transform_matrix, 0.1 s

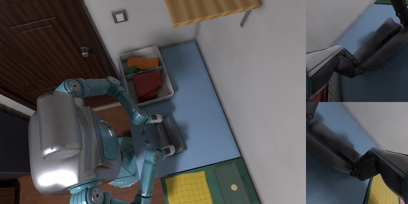R 409 -129 870, -7 0 -100, 100 -1 -7, 3, tips 16 33 125, 22 50 125, 4 51 125. L 403 64 871, -8 0 -100, -100 0 8, 1, tips 14 -35 125, 20 -52 126, 4 -50 125. Base. Camera 363 -256 2044, 5 37 -93, 95 -32 -7
right matrix: 0.006 0.998 -0.069 0.409 1.000 -0.005 0.002 -0.129 0.002 -0.069 -0.998 0.870; gripper: 0.003; thumb: 0.016 0.033 0.125; index: 0.022 0.050 0.125; middle: 0.004 0.051 0.125
left matrix: 0.002 -0.997 -0.078 0.403 -1.000 -0.002 0.001 0.064 -0.001 0.078 -0.997 0.871; gripper: 0.001; thumb: 0.014 -0.035 0.125; index: 0.020 -0.052 0.126; middle: 0.004 -0.050 0.125
base: 0.000 0.000 0.000

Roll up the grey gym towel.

right matrix: 0.001 0.989 -0.148 0.422 1.000 -0.001 0.002 -0.130 0.002 -0.148 -0.989 0.879; gripper: 0.000; thumb: 0.018 0.062 0.113; index: 0.019 0.032 0.117; middle: 0.005 0.044 0.121
left matrix: 0.001 -0.988 -0.157 0.417 -1.000 -0.001 0.002 0.064 -0.002 0.157 -0.988 0.879; gripper: 0.000; thumb: 0.019 -0.064 0.112; index: 0.019 -0.031 0.116; middle: 0.005 -0.042 0.120
